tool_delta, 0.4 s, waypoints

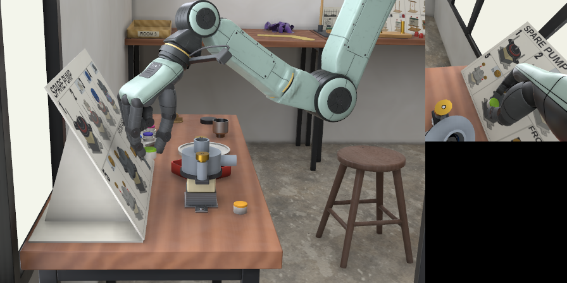R -112 349 1145, 0 100 -1, -78 -1 -63, 10, tips 19 36 148, 21 76 150, 9 54 75, -13 51 67. Base. Camera 466, 1 28 96, 100 -2 0

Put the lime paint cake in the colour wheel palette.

R373431464500500506490t501511497i501489497m500499501r500499500 B500500500
